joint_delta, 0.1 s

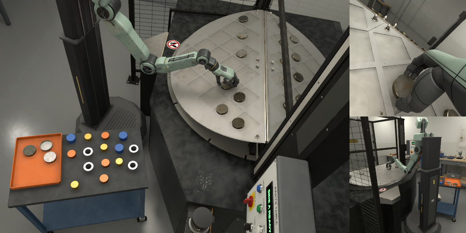R joints -9 29 94 3 -73 -2, 778 141 965, 23 6 -97, 95 20 24, 61, tips 20 15 149, 31 95 150, 8 95 150, -13 50 70. Torso joints 624. Base. Camera 842 -1142 2292, -15 56 -81, 92 39 9

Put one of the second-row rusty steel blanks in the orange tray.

R506503557499438505484t503541490i498482496m499480494r500501499 B500500500
